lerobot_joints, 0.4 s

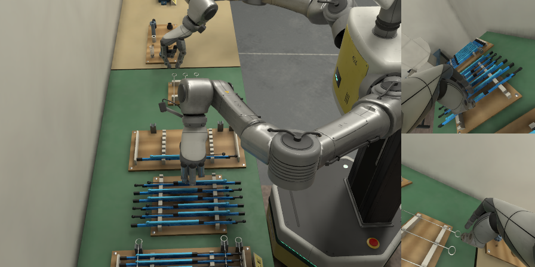R joints 56 62 -37 100 -118 74 -129, 666 -230 50, 2 21 -98, 100 -7 0, 4, tips 16 36 134, 17 65 136, 7 47 80, -11 43 72. L joints 88 59 -83 113 82 -114 156, 621 289 57, -1 0 -100, -4 -100 0, 13, tips 16 -36 135, 25 -65 136, 6 -65 135, -11 -43 71. Torso joints 503. Base. Camera 622 1062 1002, -3 -70 -71, -100 4 0
{"right_j1.pos": 55.6, "right_j2.pos": 62.4, "right_j3.pos": -37.0, "right_j4.pos": 99.9, "right_j5.pos": -117.7, "right_j6.pos": 74.0, "right_j7.pos": -128.7, "right_grip.pos": 4, "right_thumb_x.pos": 16.1, "right_thumb_y.pos": 36.0, "right_thumb_z.pos": 134.3, "right_index_x.pos": 17.0, "right_index_y.pos": 64.9, "right_index_z.pos": 135.6, "right_middle_x.pos": 6.7, "right_middle_y.pos": 47.1, "right_middle_z.pos": 80.1, "right_ring_x.pos": -10.6, "right_ring_y.pos": 43.4, "right_ring_z.pos": 71.7, "left_j1.pos": 87.9, "left_j2.pos": 59.3, "left_j3.pos": -83.0, "left_j4.pos": 112.6, "left_j5.pos": 82.2, "left_j6.pos": -113.7, "left_j7.pos": 156.1, "left_grip.pos": 13, "left_thumb_x.pos": 16.1, "left_thumb_y.pos": -35.9, "left_thumb_z.pos": 134.6, "left_index_x.pos": 25.2, "left_index_y.pos": -65.5, "left_index_z.pos": 135.8, "left_middle_x.pos": 6.3, "left_middle_y.pos": -65.0, "left_middle_z.pos": 134.9, "left_ring_x.pos": -10.7, "left_ring_y.pos": -43.0, "left_ring_z.pos": 71.5, "t1.pos": 503.1, "forward.pos": 0.0, "left.pos": 0.0, "turn_left.pos": 0.0}

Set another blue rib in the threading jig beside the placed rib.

{"right_j1.pos": 55.7, "right_j2.pos": 62.4, "right_j3.pos": -37.0, "right_j4.pos": 99.9, "right_j5.pos": -117.7, "right_j6.pos": 74.1, "right_j7.pos": -128.7, "right_grip.pos": 3, "right_thumb_x.pos": 15.9, "right_thumb_y.pos": 36.6, "right_thumb_z.pos": 133.6, "right_index_x.pos": 16.1, "right_index_y.pos": 65.0, "right_index_z.pos": 135.8, "right_middle_x.pos": 6.7, "right_middle_y.pos": 47.0, "right_middle_z.pos": 79.8, "right_ring_x.pos": -10.5, "right_ring_y.pos": 43.6, "right_ring_z.pos": 71.5, "left_j1.pos": 90.8, "left_j2.pos": 59.0, "left_j3.pos": -90.0, "left_j4.pos": 112.8, "left_j5.pos": 82.7, "left_j6.pos": -108.4, "left_j7.pos": 157.4, "left_grip.pos": 12, "left_thumb_x.pos": 16.3, "left_thumb_y.pos": -35.9, "left_thumb_z.pos": 134.7, "left_index_x.pos": 25.3, "left_index_y.pos": -65.5, "left_index_z.pos": 135.8, "left_middle_x.pos": 6.3, "left_middle_y.pos": -64.5, "left_middle_z.pos": 134.9, "left_ring_x.pos": -10.7, "left_ring_y.pos": -43.0, "left_ring_z.pos": 71.6, "t1.pos": 503.0, "forward.pos": 0.1, "left.pos": 0.2, "turn_left.pos": 0.0}
